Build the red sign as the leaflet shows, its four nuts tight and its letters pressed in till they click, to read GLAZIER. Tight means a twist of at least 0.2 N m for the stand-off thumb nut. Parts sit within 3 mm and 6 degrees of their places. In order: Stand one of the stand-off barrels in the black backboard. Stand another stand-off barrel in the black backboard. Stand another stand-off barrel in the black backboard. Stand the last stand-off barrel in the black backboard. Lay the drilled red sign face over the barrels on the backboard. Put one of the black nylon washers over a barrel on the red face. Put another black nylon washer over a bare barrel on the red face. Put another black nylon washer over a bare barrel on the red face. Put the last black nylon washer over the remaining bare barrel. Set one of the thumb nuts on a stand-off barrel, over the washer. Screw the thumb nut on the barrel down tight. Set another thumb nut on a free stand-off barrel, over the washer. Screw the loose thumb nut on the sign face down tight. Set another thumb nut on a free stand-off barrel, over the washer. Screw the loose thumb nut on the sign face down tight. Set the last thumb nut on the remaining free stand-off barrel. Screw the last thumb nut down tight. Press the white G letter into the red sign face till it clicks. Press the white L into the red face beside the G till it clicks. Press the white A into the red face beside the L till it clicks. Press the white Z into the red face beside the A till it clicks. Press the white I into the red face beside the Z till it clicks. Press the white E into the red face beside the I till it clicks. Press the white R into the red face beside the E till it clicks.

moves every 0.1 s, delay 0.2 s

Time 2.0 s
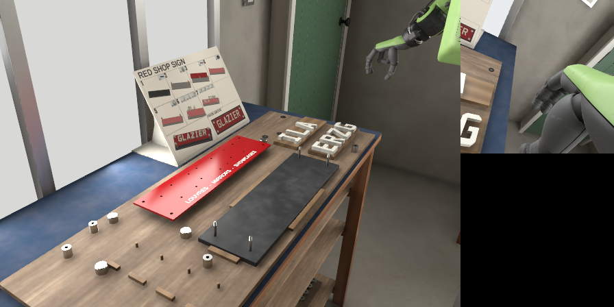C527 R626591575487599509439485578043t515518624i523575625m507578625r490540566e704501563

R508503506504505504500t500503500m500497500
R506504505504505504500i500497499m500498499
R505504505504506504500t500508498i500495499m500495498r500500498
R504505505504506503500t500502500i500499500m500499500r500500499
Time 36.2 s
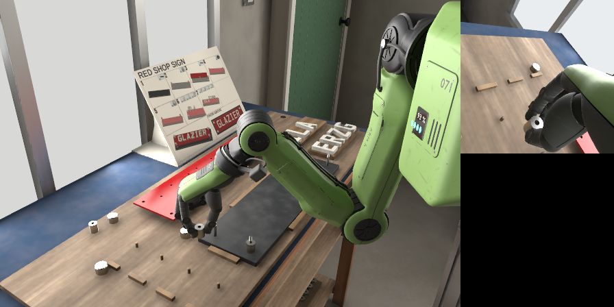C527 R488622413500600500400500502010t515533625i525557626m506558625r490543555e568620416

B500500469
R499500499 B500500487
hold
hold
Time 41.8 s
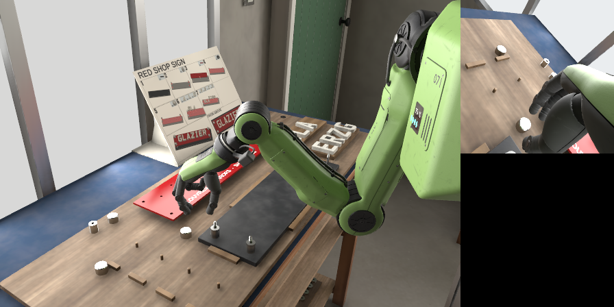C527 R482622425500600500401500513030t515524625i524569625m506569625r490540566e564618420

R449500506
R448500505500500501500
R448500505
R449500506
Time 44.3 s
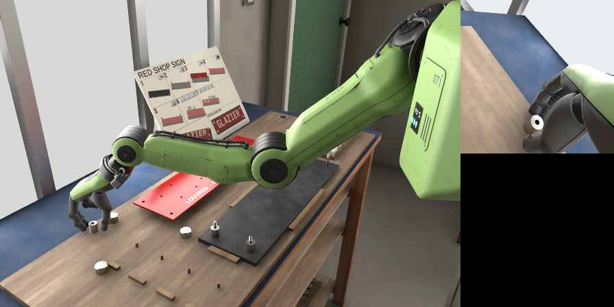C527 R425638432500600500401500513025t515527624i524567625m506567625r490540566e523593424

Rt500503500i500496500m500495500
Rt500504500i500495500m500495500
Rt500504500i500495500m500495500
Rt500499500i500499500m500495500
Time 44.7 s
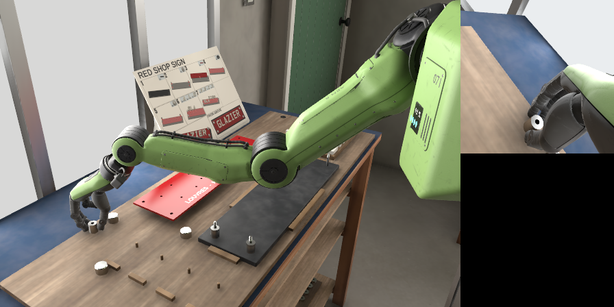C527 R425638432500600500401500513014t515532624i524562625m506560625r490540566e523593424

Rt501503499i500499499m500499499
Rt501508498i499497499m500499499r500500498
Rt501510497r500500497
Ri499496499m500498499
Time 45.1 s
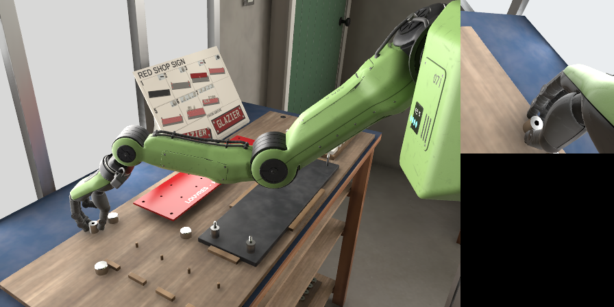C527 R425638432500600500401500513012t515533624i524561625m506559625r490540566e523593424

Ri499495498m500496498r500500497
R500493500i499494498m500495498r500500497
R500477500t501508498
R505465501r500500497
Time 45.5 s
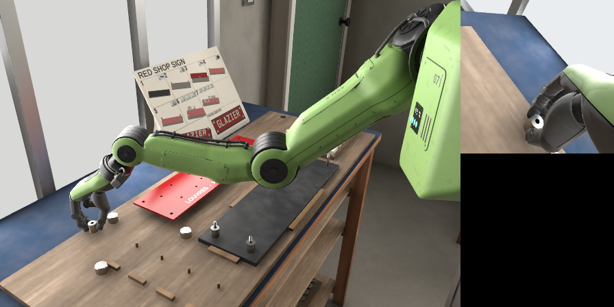C527 R425638431500600500401500513011t515534624i524561625m506559625r490540562e523593424

R516463502500501500500t501509498
R530472503500502500500t501510497r500501497
R541486504500503500500t501511497i499494498
R548497505500504499500m500495498r500501498
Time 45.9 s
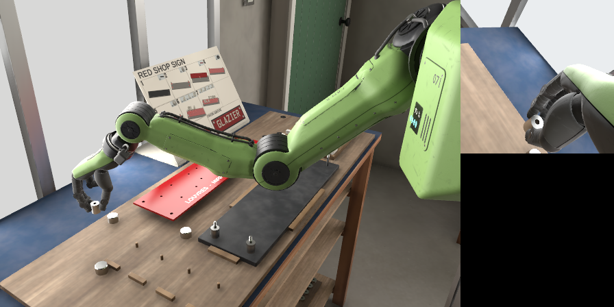C527 R432623432499600500401499515011t515534624i524560625m506558625r490541558e526597425

R550501505500504499500r500501498
R550501505500505499500r500501499
R550501505500505499500
R541501504500504499500
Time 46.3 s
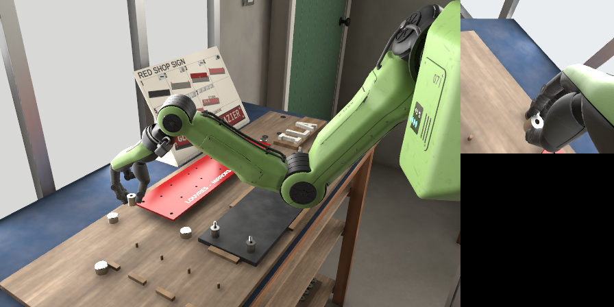C527 R453622434499600500402499521010t515534624i524560625m506558625r490542556e542608427

R521501502
R505501500
hold
hold
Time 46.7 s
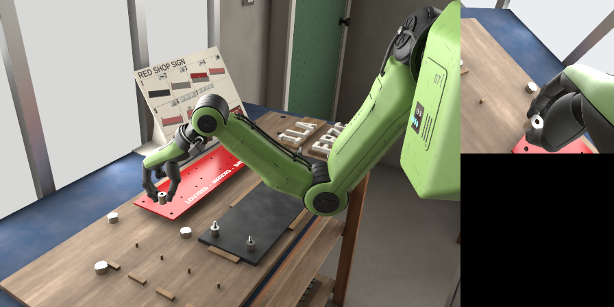C527 R465622435499600500403499525010t515534624i524560625m506558625r490542556e550612428

B500500498
B499500491
B497500480
B495500469
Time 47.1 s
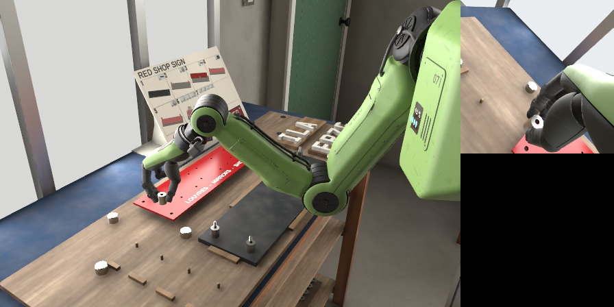C527 R465622436500600500403500525010t515534624i524560625m506558625r490542556e550612428

R502500501 B493500459
B491500450
B490500442
B489501435
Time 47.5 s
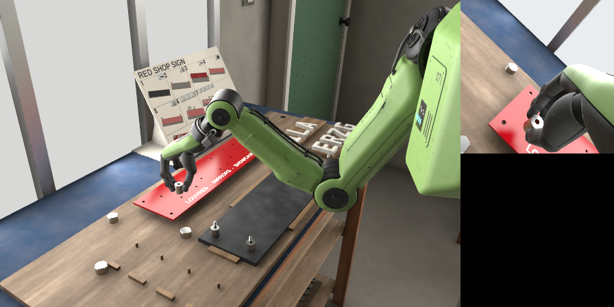C527 R477622452500600500407500537010t515534624i524560625m506558625r490542556e561612433

R500499500500501500500 B489501429
R501499501 B488501426
B487501424
B487501422
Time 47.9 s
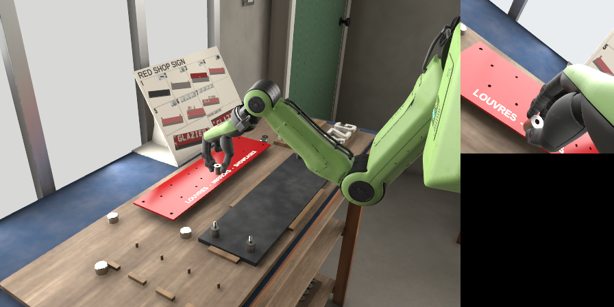C527 R501622475500600500417500556010t515534624i524560625m506558625r490542556e580612439

B487501422
B487501424
B488501429
B489501434
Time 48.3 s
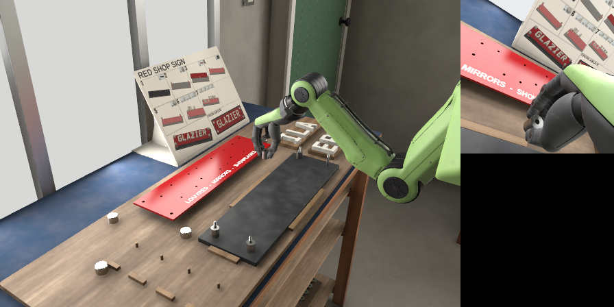C527 R534622493500600500433500574010t515534624i524560625m506558625r490542556e602612440

B490501440
R499500500 B491501447
B493501455
R499500500 B494500465
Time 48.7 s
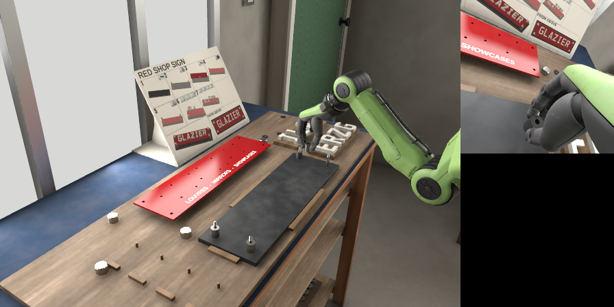C527 R562622502500600500448500586010t515534624i524560625m506558625r490542556e619612437

B496500476
R499500500 B498500486
R498500500500499500500
hold
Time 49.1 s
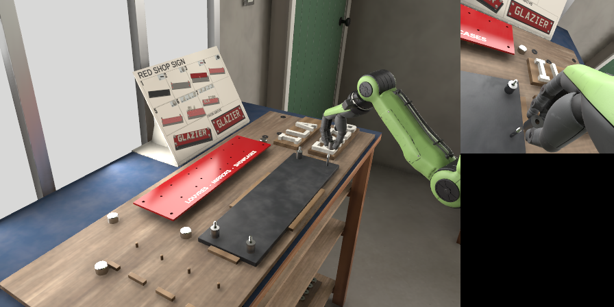C527 R575622504500600500455500589010t515534624i524560625m506558625r490542556e625612435

R500500500
hold
Rt502511497r500501500
hold
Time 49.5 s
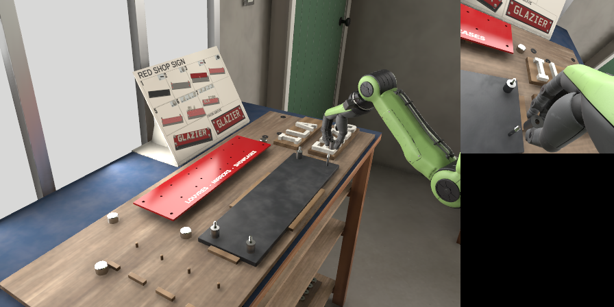C527 R574622505500600500455500589010t515534624i524560625m506558625r490542556e625612435

hold
R495504498500498500500
R492508497500497500500
R494506498500498500500
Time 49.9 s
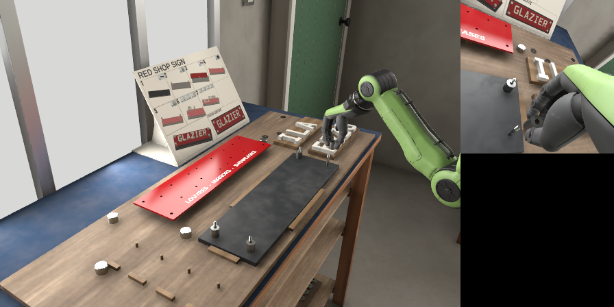C527 R574623504500600500454500589010t515534624i524560625m506558625r490543556e625612435

R498502499500499500500
hold
hold
hold
R500502500
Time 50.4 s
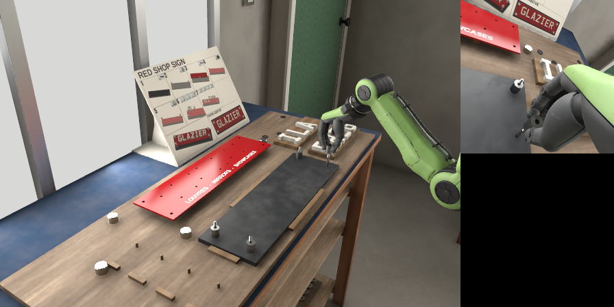C527 R572624504500600500452500588010t515534624i524560625m506558625r490543556e624613434

R500504500
R500505500
R500505500
R500506499
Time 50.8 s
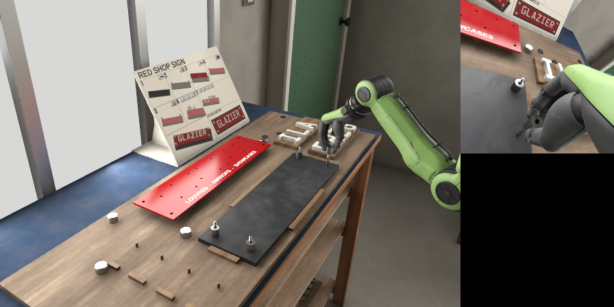C527 R572626504500600500452500588010t515534624i524560625m506558625r490543556e625613433

R500506499
R500506500
R500505500
R500505500
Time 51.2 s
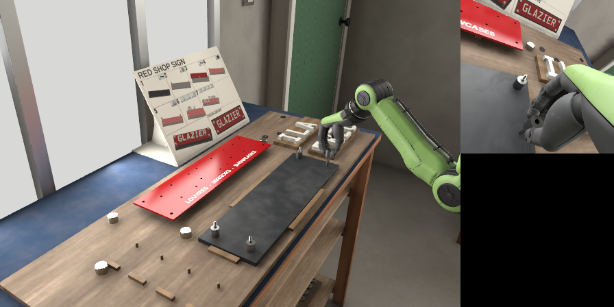C527 R572628504500600500452500588010t515534624i524560625m506558625r490543556e625613432

R500505500
R500505500
R500506500
R500506500
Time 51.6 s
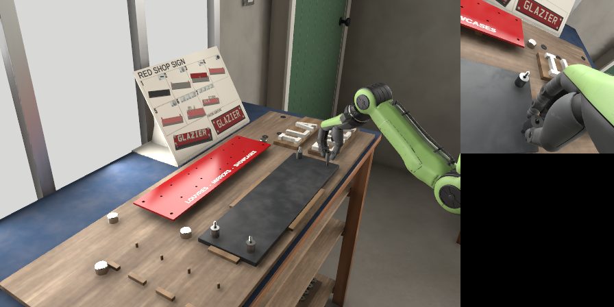C527 R572631504500600500452500588010t515534624i524560625m506558625r490543556e626614431

R499505500
R499505500
R500505499
R500506499
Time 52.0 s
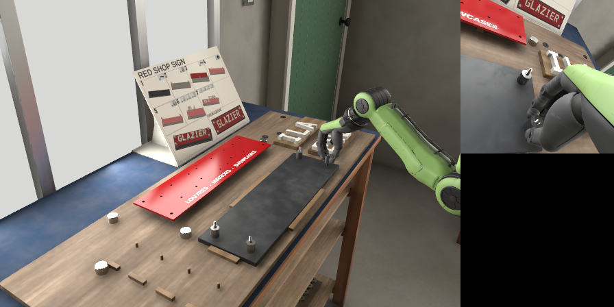C527 R572633504500600500452500588010t515534624i524560625m506558625r490543556e626614430

R500505500
R500503500
R500501500500499499500
hold
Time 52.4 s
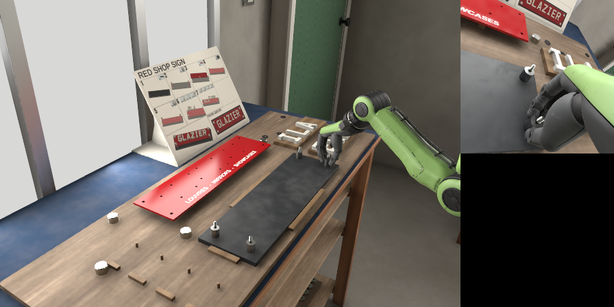C527 R572635504500600500452500588010t515534624i524560625m506558625r490543556e627615430

R500499500500500500500
Rt501508498i499496499m499496498
R500500500t500503499i500499499m500499499
Rt500499500i500501500m500501500
Rt500498500i500502500m501502500
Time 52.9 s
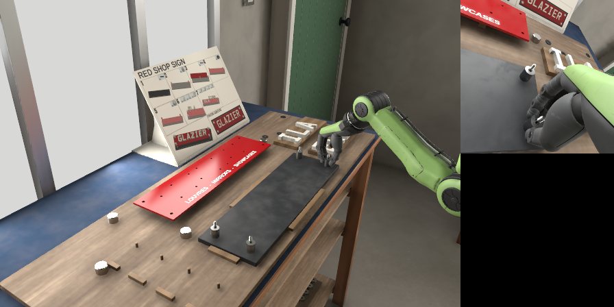C527 R572635504500600500451500587010t515534624i524560625m506558625r490543556e627615430

Rt500497500i500503500m500503500
Rt500496500i500504500m500504500
Rt500493500i500507500m500509500r500498504
Rr500499505
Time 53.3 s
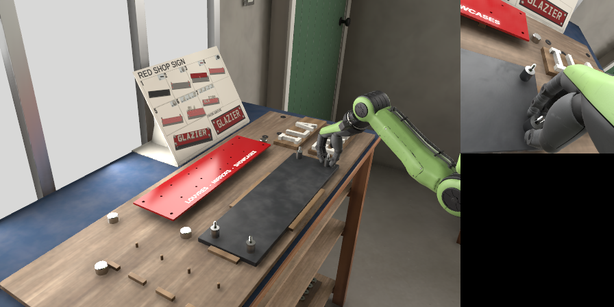C527 R572635504500600500451500587016t515531624i524563625m506561625r490543556e627615430

Rr500499505
Rr500499505
R500499500i499500500r500499504
R500493499r500499504
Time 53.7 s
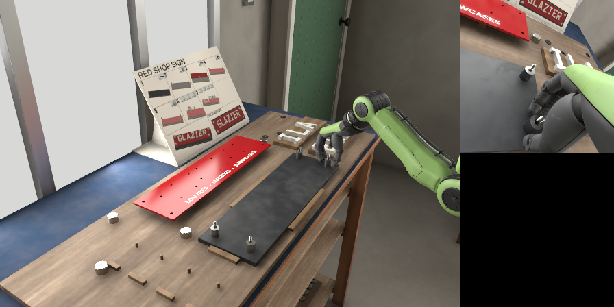C527 R572635504500600500451500587029t515525624i524569625m507569625r490542561e627615430

R500484500
R499473500500501500500
R500466500
R500476500
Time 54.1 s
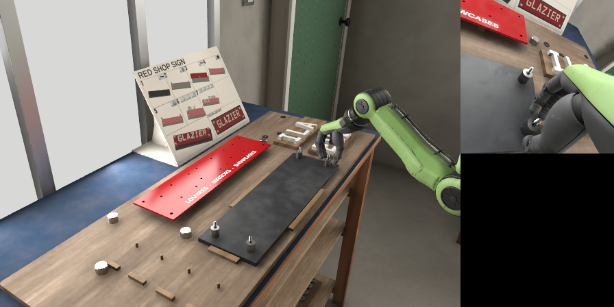C527 R572630504500600500451500587030t515525624i523569625m507569625r490540566e625614432

hold
hold
hold
Rt500498500i501503500m500501500
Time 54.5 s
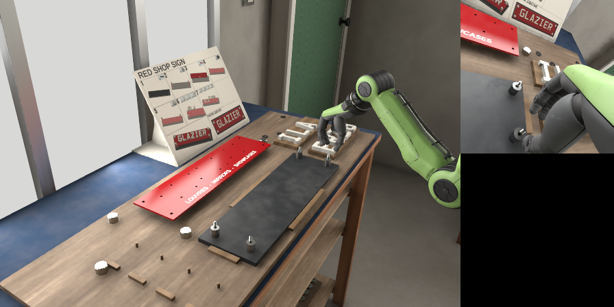C527 R572622504500600500452500588030t515525624i523569625m507569625r490540566e624612434

Rt500484502i501519500m500511501r500500506
Rt500463498i499535496m499529499r498509529
Rt500449487i498549486m498545491r497547547
Rt498458483i497541482m498547483r496581533
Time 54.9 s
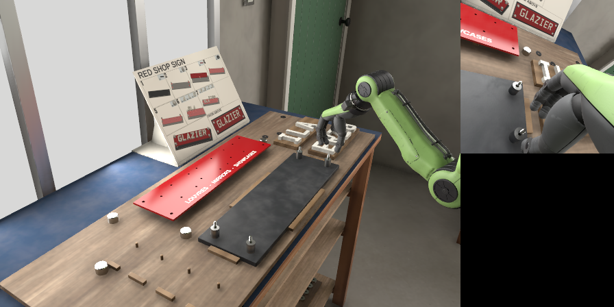C527 R572622504500600500452500588062t515508626i524588625m507582626r490540576e624612434

Rt498474484m498531485r496575510
Rt501489491i499510493m499515491r502545491
Rt502496495m499506496r502518491
hold
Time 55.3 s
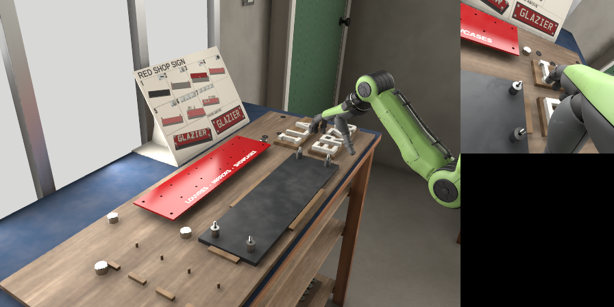C527 R572622504500600500452500588096t513465608i521629608m504628610r485624609e623612434

B500500504
B500500516
B499500533
R498500499 B499500548
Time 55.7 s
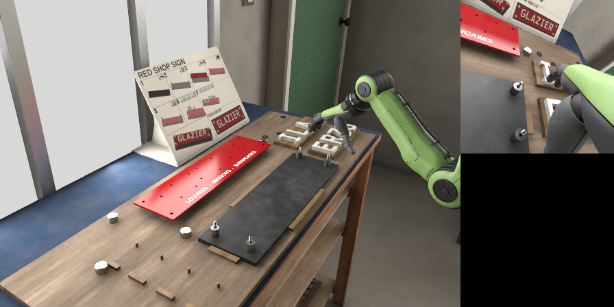C527 R570622503500600500450500587096t515464606i521630607m504631608r487631604e622612435

B499500559
R499500500500500500500 B499500565
B499500566
B499500562
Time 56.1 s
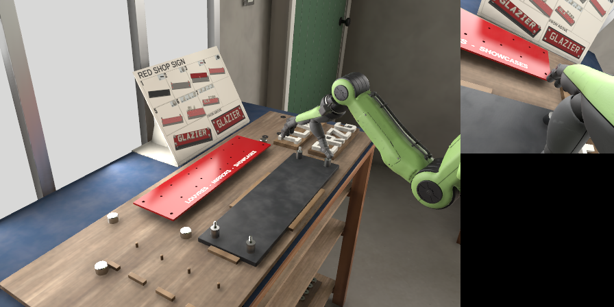C527 R546622492500600500436500577096t515464606i521630607m504631608r487631604e610612434

B499500553
B499500540
B500500524
R501499500 B500500509
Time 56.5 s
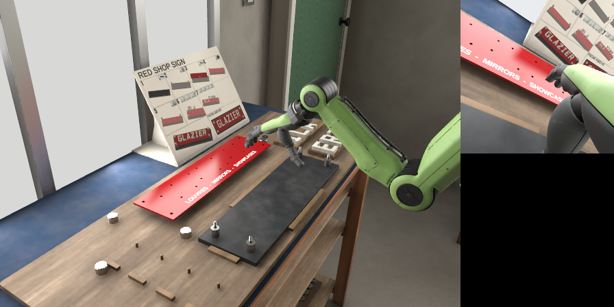C527 R526622479500600500424500565096t515464606i521630607m504631608r488631604e599612432

R501500501
R501500500
hold
hold
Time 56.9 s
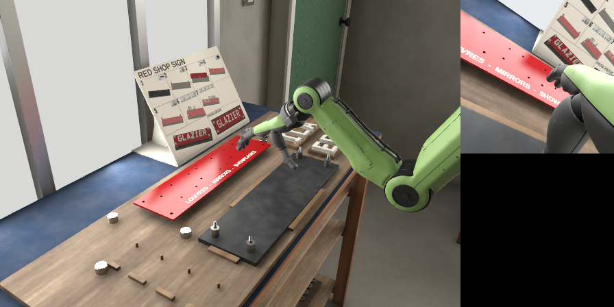C527 R525622478500600500423500564096t515464606i521630607m504631608r488631604e598612432

R481501507500498500500t500501502i500498502m500498502r500498502
R461501514500495500500t500502503i500499501m500499501r500495504
R453501516500495500500t500504503i500497502m500498501
R454502516500495500500t500503503m500498502
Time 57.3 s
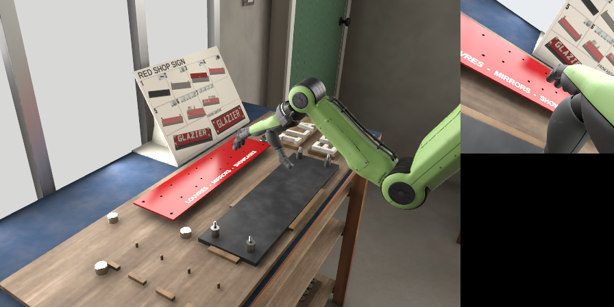C527 R519622480500600500422500563096t515464607i521629608m504630609r488630605e595611433

R455501516501496501500t500502501i500497502m500499501r500499501
R457502515501496501500i500498502m500498502
R463510513500497500500i500500501m500499500
R470517510500498501500t500503502i500498501m500498501
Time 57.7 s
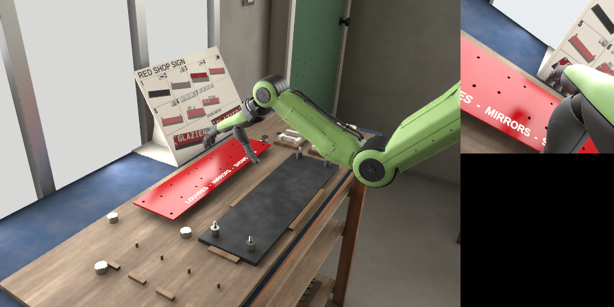C527 R497624488501600500417501556096t515468610i521626610m504628610r488626609e577598439

R483513506t500499500i500499500m501500500
Rt500502501i500498501m500499501
Rt500499500i500501500m500499501
Rt500501501m500499500
